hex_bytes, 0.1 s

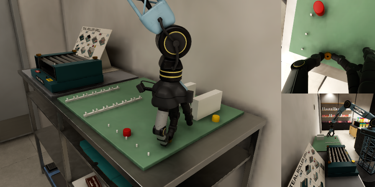R 80 348 563, 0 100 0, 51 0 86, 19, tips 0 -23 175, 30 111 168, 0 19 178, -30 111 168. Base. Camera 384, 0 36 93, 100 0 0

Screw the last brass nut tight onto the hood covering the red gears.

80C8037DA800800800F8B8008008008007E18168008008008007E1816800800800
